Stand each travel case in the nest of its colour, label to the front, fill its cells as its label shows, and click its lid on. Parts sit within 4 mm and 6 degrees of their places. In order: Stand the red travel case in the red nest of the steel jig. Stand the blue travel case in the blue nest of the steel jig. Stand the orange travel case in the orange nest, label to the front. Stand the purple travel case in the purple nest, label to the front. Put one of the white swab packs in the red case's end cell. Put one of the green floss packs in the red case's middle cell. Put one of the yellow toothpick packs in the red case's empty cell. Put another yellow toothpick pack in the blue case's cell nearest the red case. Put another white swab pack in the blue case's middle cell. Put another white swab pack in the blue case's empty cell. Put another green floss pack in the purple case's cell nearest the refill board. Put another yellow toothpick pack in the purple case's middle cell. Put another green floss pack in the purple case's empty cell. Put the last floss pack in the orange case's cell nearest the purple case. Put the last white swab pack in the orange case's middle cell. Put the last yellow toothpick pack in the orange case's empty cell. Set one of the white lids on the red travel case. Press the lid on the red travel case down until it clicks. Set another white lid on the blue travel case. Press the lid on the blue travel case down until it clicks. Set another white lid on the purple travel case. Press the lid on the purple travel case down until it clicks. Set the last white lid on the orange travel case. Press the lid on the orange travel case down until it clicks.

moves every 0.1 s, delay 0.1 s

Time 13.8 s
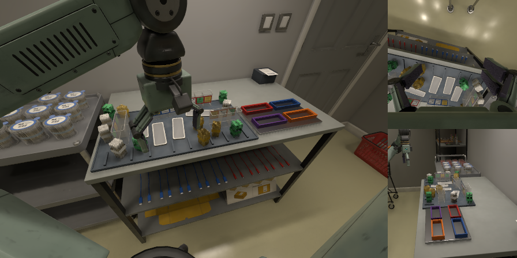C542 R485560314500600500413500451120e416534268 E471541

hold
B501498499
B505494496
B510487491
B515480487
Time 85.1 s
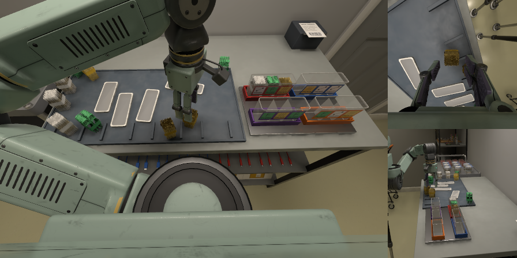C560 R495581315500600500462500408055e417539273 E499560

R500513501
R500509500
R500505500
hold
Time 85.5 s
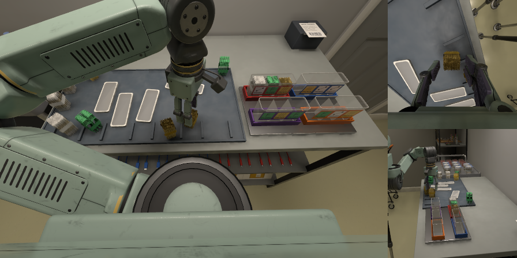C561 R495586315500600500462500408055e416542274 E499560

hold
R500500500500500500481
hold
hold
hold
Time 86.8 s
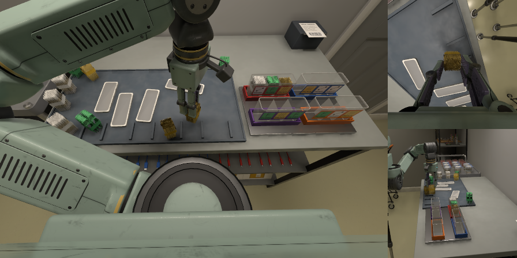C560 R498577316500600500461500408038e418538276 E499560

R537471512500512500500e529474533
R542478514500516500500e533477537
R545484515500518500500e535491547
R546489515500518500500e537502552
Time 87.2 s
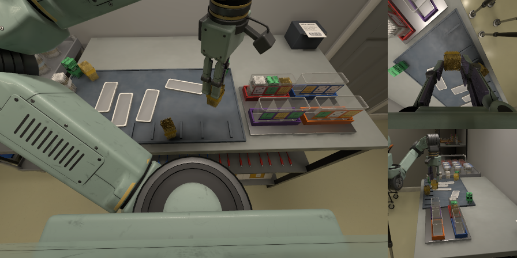C560 R514565322499600500444500417038e430527290 E499560

R546493515500517499500
R546495515500517499500
R548496516501518499500
R547499516501518500500
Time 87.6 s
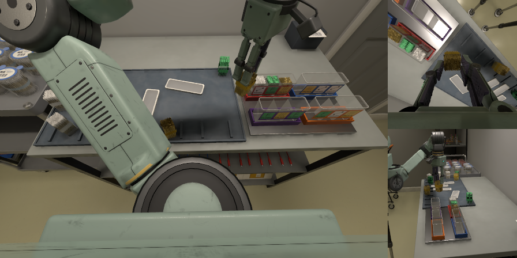C560 R534561329500600499424499435038e447526309 E499560

R546500515500518500500
R547500516500518499500
R547501516501518499500
R546501516501518499500
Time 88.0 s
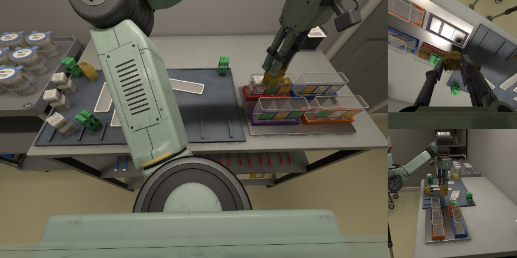C561 R555561336499600499409499458038e467526321 E499560

R547501516501518499500
R548501516501518499500
R547502516501517499500
R547502516501514499500
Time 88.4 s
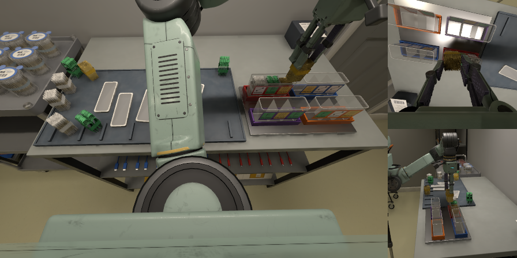C561 R575561342500600499401499483038e488528329 E499560

R545503516501510500500
R534504513501506500500
R522505509
R509503505
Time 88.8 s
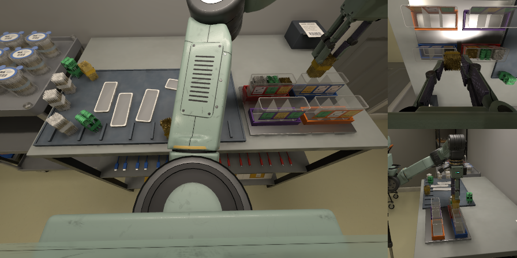C561 R592563348499600500400499497038e508530330 E499560

R503501502
R500500500500500499500
hold
hold
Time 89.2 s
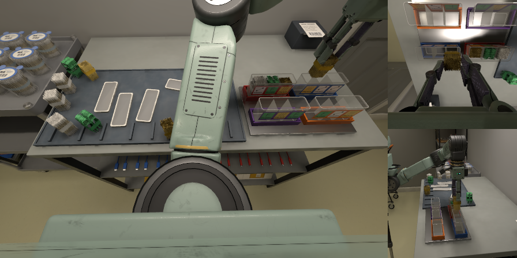C560 R594563349500600500400500497038e510531330 E499560

R500504501
R499508501
R499512500
R500513500
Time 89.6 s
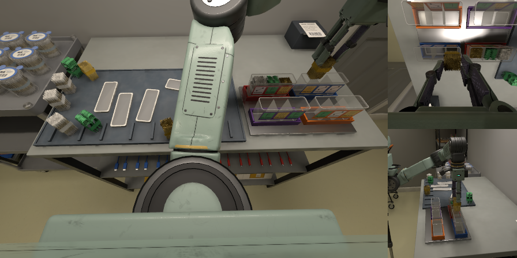C561 R593565349500600500400500497038e510532330 E499560

R500517500
R501520501
R501522501
R500522501
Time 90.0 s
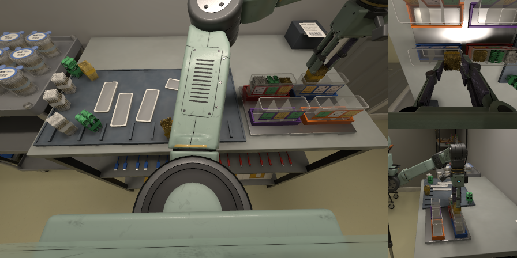C561 R594573349500600500400500497038e508535332 E499560

R500517500e496504502
R500510500
hold
R500501500
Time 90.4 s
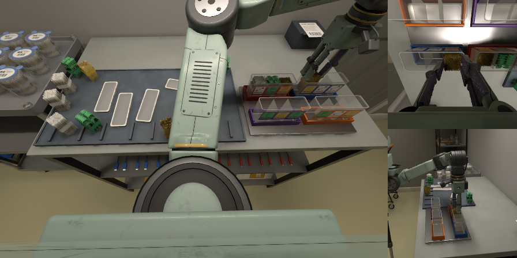C560 R594580349500600500400500497038e507537333 E499560

hold
hold
R500500500500500500511
hold
hold
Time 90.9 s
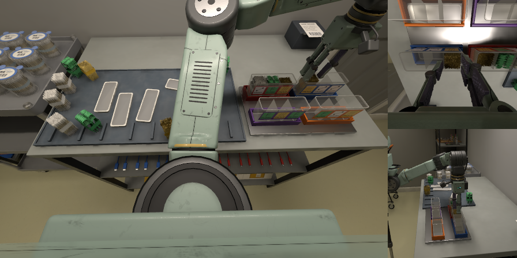C561 R594580349500600500400500496043e507537333 E499560

hold
R497498499
R490493498
R477491496500499500506
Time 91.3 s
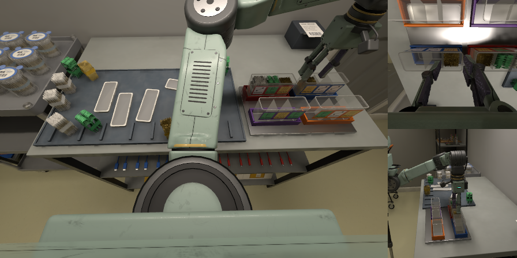C561 R593579349500600500400500497049e506537333 E499560

R460492493
R450495490500497500500
R447498489500495500500
R445500489499493500500
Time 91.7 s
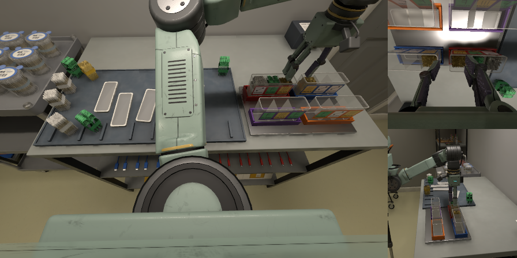C561 R576576345500600501400500493055e491535333 E499560

R445500489499492501500
R445500489499491501500
R445500489499491501500
R446500490499490501500
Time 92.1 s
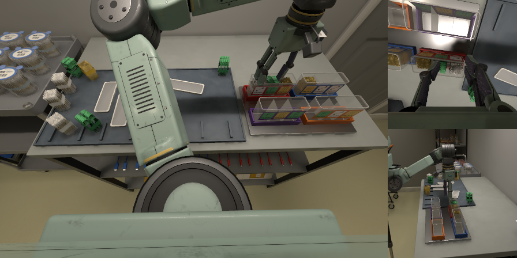C560 R552576341501600501402501481055e468535327 E499560

R445500489499490500500
R446500489499491500500
R444500489499490501500
R446500489499491501500e457506464
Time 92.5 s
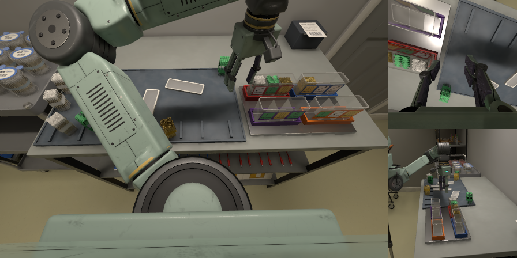C561 R529576336501600501405501468055e446538316 E499560

R447500489500491501500e459509462
R445500489500490501500e461503453
R446500490499490501500e465497447
R445500489499491500500e469502446
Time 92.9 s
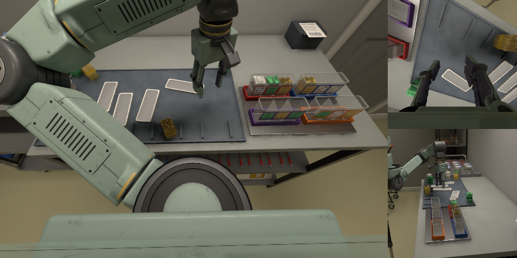C561 R505576331500600501411501454055e428541298 E499560

R446500489499491500500e474499443
R445500489499491501500e479498441
R446499489500490501500e486494440
R447500490500491501500e489500446
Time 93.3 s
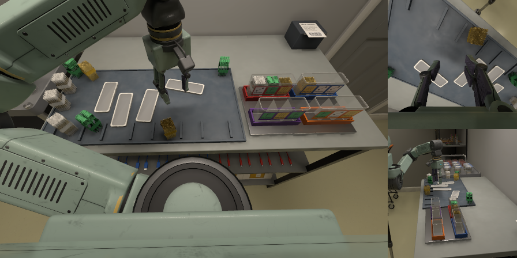C560 R482576326500600500418500443055e416541273 E499560

R446500490500491501500e494499448
R446500490500491500500e498498449
R446500489500490500500e500501454
R446500489499490501500e505494458
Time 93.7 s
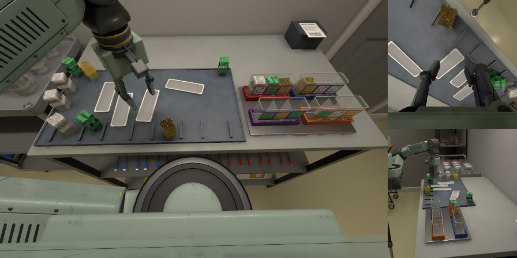C560 R459576321501600500427501432055e413541249 E499560

R446501490499491501500e506495463
R447500490500491501500e503504471
R447500490500491501500e505500474
R446501490500491501500e509492476
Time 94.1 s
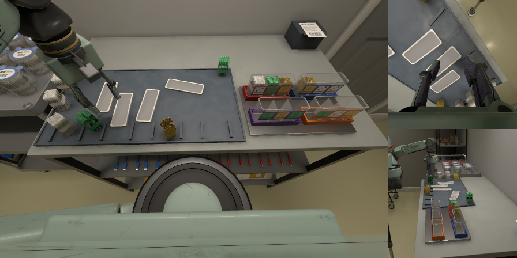C561 R435576316501600500437501422055e415542233 E499560

R447501490500492501500e506496482
R447501490500494501500e502504488
R447502490500496501500e499507493
R455503491e499506496
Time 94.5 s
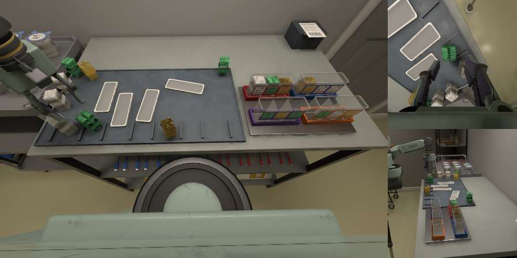C561 R412577311501600500446500416055e417541225 E499560

R469504495500499501500e499504499
R481504498e499504500
hold
hold
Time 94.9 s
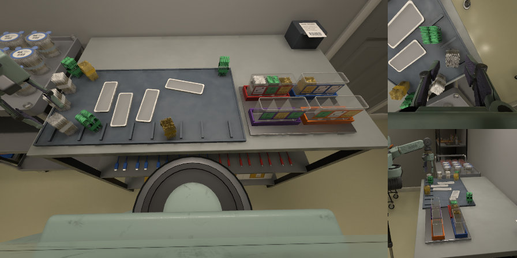C561 R400578308500600500447500415055e417543224 E499560

hold
R500500500
hold
R500505500
R500510500
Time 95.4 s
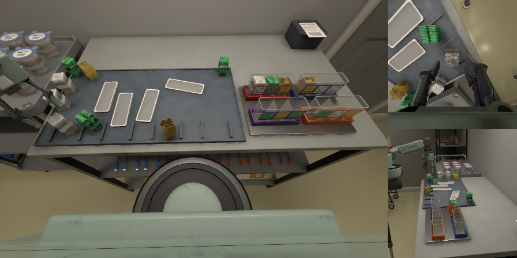C560 R400578309500600500447500415055e417543224 E499560

R500513500e500503497
R501512500e502498496
R501509500e503494496
R500505500e503493497
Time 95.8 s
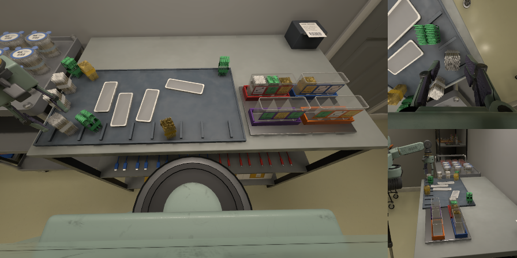C561 R400583309500600500447500415055e417544223 E499560

R499503499e502496498
Re501498499
R500500500
R501500500500500500481
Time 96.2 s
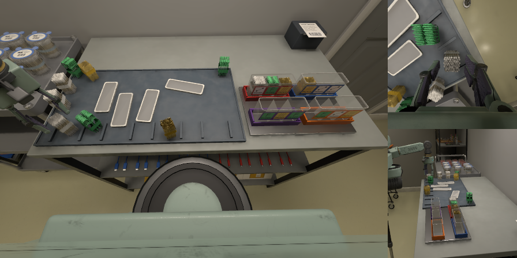C561 R400585308500600500447500415055e418543222 E499560

R500500500
hold
hold
hold
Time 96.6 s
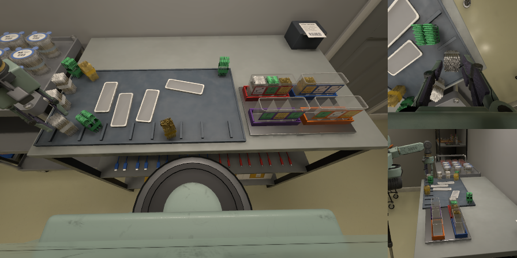C561 R400585308500600500447500415039e418542222 E499560

hold
R500499500
R500490500
R500479500
R501464500
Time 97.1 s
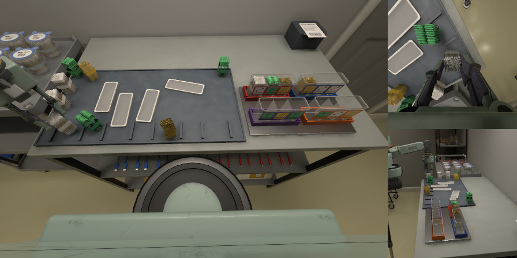C561 R400582308500600500447500415038e418542222 E499560

R503453501e502487511
R515453504e499493514
R530462506500501500500e497497515
R543478508500502500500e497500512
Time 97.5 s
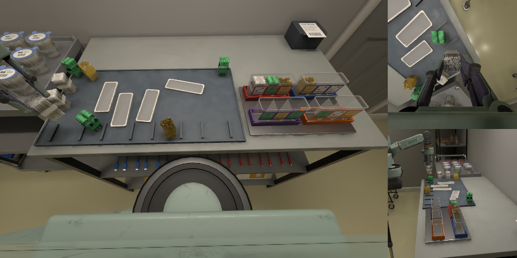C560 R404563309500600500447500415038e419537226 E499560

R552492510500503500500
R556500511499504499500
R557501511499506499500e497498516
R557501511500508499500e496500520
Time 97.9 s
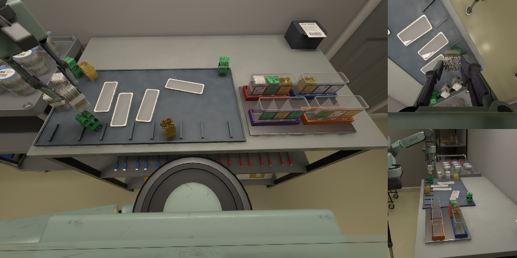C561 R426559314499600500443499418038e418535231 E499560

R556501511500509499500e496500524
R556501510500509499500e497498528
R556501510500509499500e498497532
R556501511500509499500e499498538
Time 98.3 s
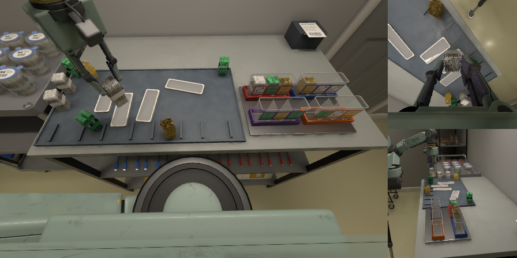C561 R450560318499600500433499426038e417534241 E499560

R556501511500510499500e501499545
R557501511500510499500e504500550
R556500511500509499500e509494547
R557500511500509499500e515487543
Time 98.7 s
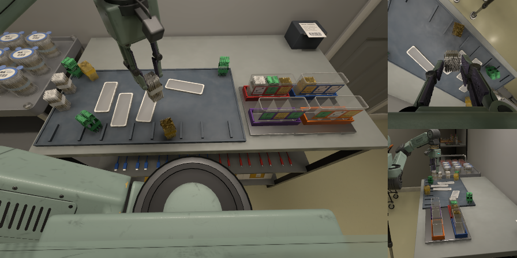C561 R474560323499600500423499436038e417533259 E499560

R557500511500510499500e520482540
R556501510500510499500e524481539
R555500510500509499500e525490545
R556500511501509499500e528499554
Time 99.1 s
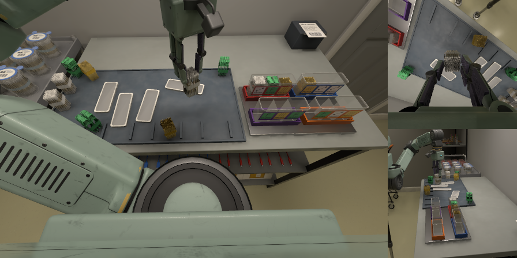C560 R498560328499600499415499448038e426526278 E499560

R555501512501509499500e532507558
R556501511500509499500e537502552
R557500511500509499500e542502548
R556500510501509500500e545504545
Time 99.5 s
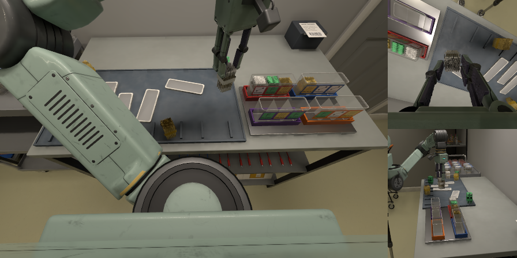C561 R522560333500600499409499460038e439526301 E499560

R556501511501509500500e547501538
R555500511500509499500e547495528
R556500511500510499500e550502528
R556501511501510499500e554511530
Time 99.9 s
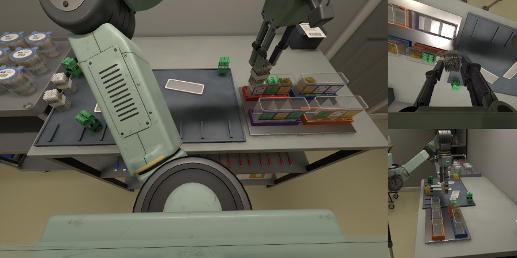C560 R546560337499600499404499472038e460525318 E499560

R557501512501509499500
R555501511501509499500
R556501511501509499500
R556501512501508499500
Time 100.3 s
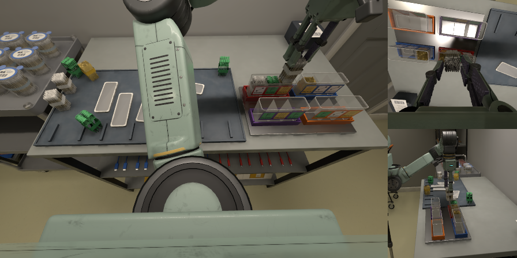C560 R571560342499600500401499486038e484528328 E499560

R555501512501507499500
R554502511500505499500
R551503511501503499500
R540504509501502499500
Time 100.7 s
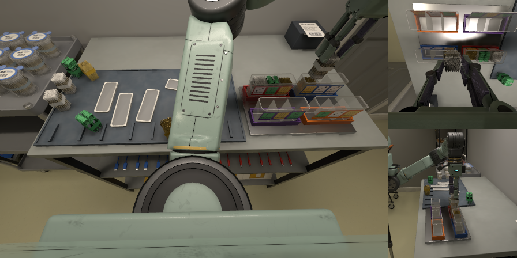C560 R594560347499600499400499495038e508529329 E499560

R526504506
R512503504
R503501503
R500500502
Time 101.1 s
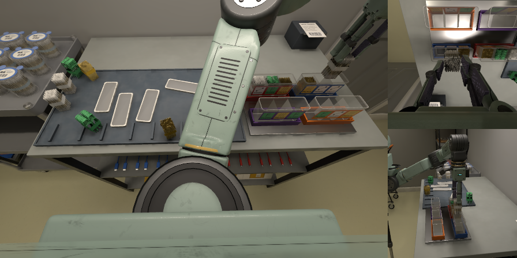C561 R604562348500600499400500497038e522531327 E499560

hold
hold
hold
R500504501
R500509501
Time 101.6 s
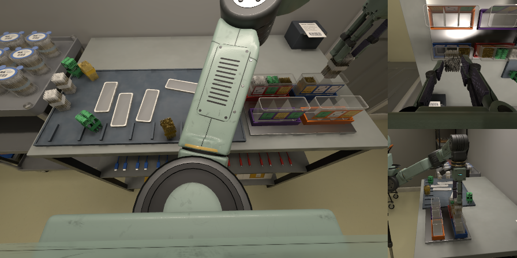C561 R604562349500600500400500497038e522531327 E499560

R500512501
R500514501
R500518501
R500523501
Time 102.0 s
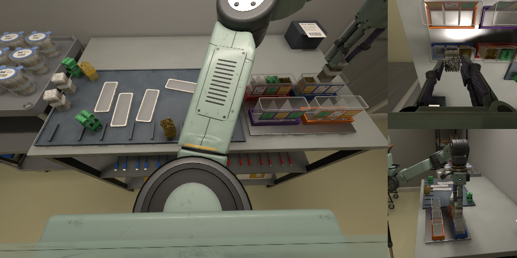C560 R604568349500600500400500497038e521533329 E499560

R500525501
R500524500
R501519500
R500512500
